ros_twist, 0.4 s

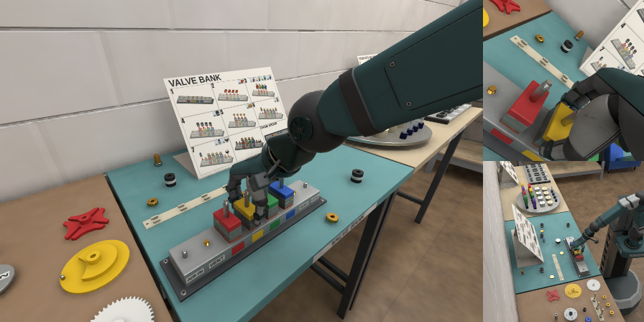R 142 -481 64, 6 -1 -100, 6 -100 2, 46, tips 15 14 124, 22 74 125, 4 75 125. Base. Camera 333 -191 360, -47 -74 -47, -84 54 -2

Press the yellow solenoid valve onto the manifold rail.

twist: {linear: {x: 0.000, y: -0.001, z: 0.031}, angular: {x: 0.00, y: 0.00, z: 0.00}}
gripper: {position: 0.031}
thumb: {thumb_x: 0.000, thumb_y: 0.000, thumb_z: 0.000}
index: {index_x: 0.000, index_y: 0.000, index_z: 0.000}
middle: {middle_x: 0.000, middle_y: 0.000, middle_z: 0.000}
cmd_vel: {linear: {x: 0.000, y: 0.000}, angular: {z: 0.000}}
